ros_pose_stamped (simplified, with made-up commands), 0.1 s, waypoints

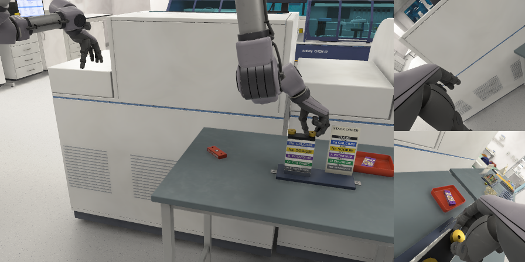R 369 -440 173, 0 0 -100, 35 -94 0, 18, tips 12 31 124, 22 63 125, 5 65 125, -11 40 58, -27 38 54. L 398 396 360, 0 0 -100, -100 0 0, 96, tips 15 12 123, 26 -105 124, 5 -106 125, -16 -106 122, -40 -102 103. Base. Camera -785 -368 628, 89 26 -38, 27 -96 -1
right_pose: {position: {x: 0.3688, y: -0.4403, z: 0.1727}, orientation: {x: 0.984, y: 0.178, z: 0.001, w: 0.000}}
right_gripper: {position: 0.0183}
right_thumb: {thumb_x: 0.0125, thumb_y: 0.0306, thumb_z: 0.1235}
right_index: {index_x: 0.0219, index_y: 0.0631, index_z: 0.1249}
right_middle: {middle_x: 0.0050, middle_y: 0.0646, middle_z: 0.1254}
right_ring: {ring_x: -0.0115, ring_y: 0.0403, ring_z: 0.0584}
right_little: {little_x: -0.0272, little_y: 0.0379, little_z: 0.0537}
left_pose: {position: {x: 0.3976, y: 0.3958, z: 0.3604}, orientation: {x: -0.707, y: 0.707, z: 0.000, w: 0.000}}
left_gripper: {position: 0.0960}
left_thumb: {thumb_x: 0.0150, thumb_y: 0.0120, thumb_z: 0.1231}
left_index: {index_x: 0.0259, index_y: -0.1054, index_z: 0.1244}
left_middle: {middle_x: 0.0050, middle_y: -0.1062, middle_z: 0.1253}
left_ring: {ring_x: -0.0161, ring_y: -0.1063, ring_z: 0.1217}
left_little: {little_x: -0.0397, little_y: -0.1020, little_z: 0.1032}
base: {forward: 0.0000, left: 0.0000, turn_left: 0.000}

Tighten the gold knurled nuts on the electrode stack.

right_pose: {position: {x: 0.3679, y: -0.4411, z: 0.1722}, orientation: {x: 0.984, y: 0.179, z: 0.000, w: 0.000}}
right_gripper: {position: 0.0036}
right_thumb: {thumb_x: 0.0198, thumb_y: 0.0462, thumb_z: 0.1188}
right_index: {index_x: 0.0209, index_y: 0.0563, index_z: 0.1230}
right_middle: {middle_x: 0.0050, middle_y: 0.0553, middle_z: 0.1215}
right_ring: {ring_x: -0.0114, ring_y: 0.0410, ring_z: 0.0574}
right_little: {little_x: -0.0272, little_y: 0.0389, little_z: 0.0517}
left_pose: {position: {x: 0.3974, y: 0.3953, z: 0.3592}, orientation: {x: -0.707, y: 0.707, z: 0.000, w: 0.000}}
base: {forward: 0.0001, left: -0.0001, turn_left: 0.000}
